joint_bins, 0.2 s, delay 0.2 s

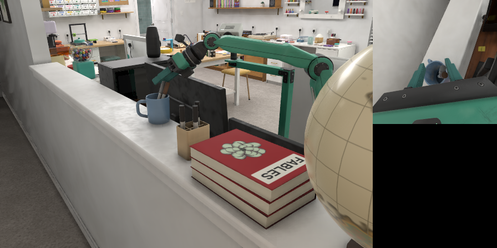R joints 43 9 71 46 21, 432 -400 137, 59 -55 -59, -79 -54 -29, 49. Camera 950 501 389, -53 -77 -37, -82 58 -4

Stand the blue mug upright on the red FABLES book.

126 139 99 155 117 114
